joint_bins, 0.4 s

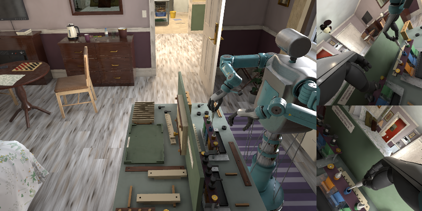R joints 91 7 -90 98 49 -81 78, 477 69 282, 5 0 -100, 96 26 5, 4, tips 15 37 125, 21 56 125, 4 57 126. L joints 92 92 -81 125 92 -48 4, 419 330 355, 18 -11 -98, -84 50 -21, 49, tips 15 -15 124, 21 -79 125, 4 -79 125. Torso joints 417. Base. Camera 819 1215 1050, 1 -84 -54, -100 0 -2

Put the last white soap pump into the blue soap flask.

109 127 114 123 106 141 135 0 128 128 128 128 128 128 128 128 128 127 128 127 128 127 129 128 130 128 128 128 128 128 128 128 128 128 130 128 128 128
